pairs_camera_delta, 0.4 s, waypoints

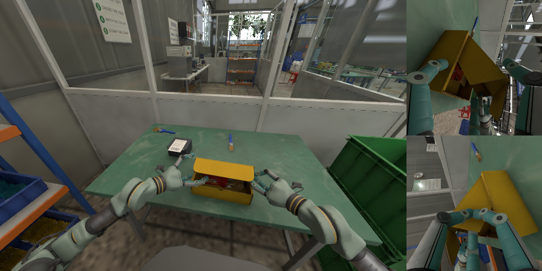R 208 169 552, -45 -24 86, -37 93 7, 4, tips 0 -9 145, 4 1 144, -16 5 148. L -36 149 581, 72 -13 68, -19 -98 2, 112, tips 0 66 147, 54 -31 148, -55 -31 148. Base. Camera 561, 0 -84 -54

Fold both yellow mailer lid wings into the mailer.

R: position x=+1 y=+2 z=+1 rotation rx=-0.2 ry=-0.2 rz=-0.4 grip=-4 thumb thumb_x=+0 thumb_y=+6 thumb_z=-3 index index_x=-7 index_y=-4 index_z=-4 middle middle_x=+15 middle_y=-5 middle_z=-8 | L: position x=-32 y=+15 z=-39 rotation rx=+0.2 ry=+11.5 rz=+7.8 grip=+4 thumb thumb_x=+0 thumb_y=+0 thumb_z=-1 index index_x=+3 index_y=-2 index_z=-1 middle middle_x=-2 middle_y=-2 middle_z=-1 | base forward=+0 left=+0 turn_left=+0.0
